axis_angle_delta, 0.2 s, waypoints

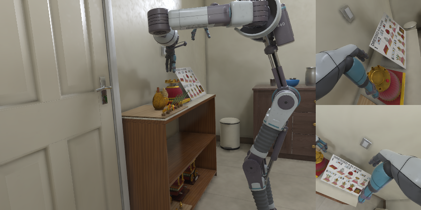R 549 -487 1335, 0 0 -100, 100 0 0, 119, tips 21 -14 152, 30 130 154, 6 130 155. L 661 -102 1078, 3 -3 -100, -66 75 -4, 119, tips 21 14 152, 34 -130 154, 9 -129 155. Base. Camera -133 1552 1119, 48 -86 -16, -87 -48 -6

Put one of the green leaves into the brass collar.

right position: 0.0 0.0 0.0; rotation: 0.42 0.87 -0.26 0.2; thumb: 0.0 0.0 0.0; index: 0.0 0.0 0.0; middle: 0.0 0.0 0.0
left position: -0.5 0.4 0.0; rotation: 0.21 0.09 -0.97 3.1; gripper: 11.2; thumb: 0.0 -0.5 0.1; index: 0.0 0.8 0.1; middle: 0.0 0.9 0.0
base: 0.0 0.0 0.0
